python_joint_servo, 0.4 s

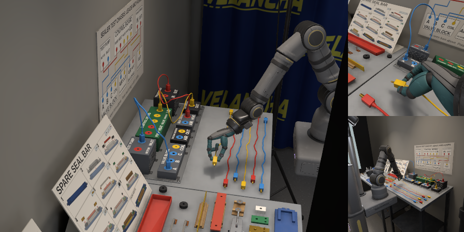R joints -13 22 13 127 -17 -17 47, 454 243 63, 1 49 -87, 100 6 4, 4, tips 13 27 104, 13 49 105, 5 37 54. Torso joints 574. Base. Camera 341 1757 969, 15 -88 -44, -98 -19 3
arm.servo_j([-0.223, 0.390, 0.219, 2.222, -0.291, -0.295, 0.816])
arm.gripper.move(0.004)
arm.move_thumb(0.013, 0.027, 0.104)
arm.move_index(0.013, 0.049, 0.105)
arm.move_middle(0.005, 0.037, 0.054)
torso.move(0.574)
base.move(0.000, 0.000, 0.000)

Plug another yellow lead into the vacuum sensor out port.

arm.servo_j([-0.854, 0.350, -0.382, 2.024, -0.101, 0.073, 0.549])
arm.gripper.move(0.000)
arm.move_thumb(0.014, 0.041, 0.099)
arm.move_index(0.015, 0.036, 0.100)
arm.move_middle(0.005, 0.038, 0.052)
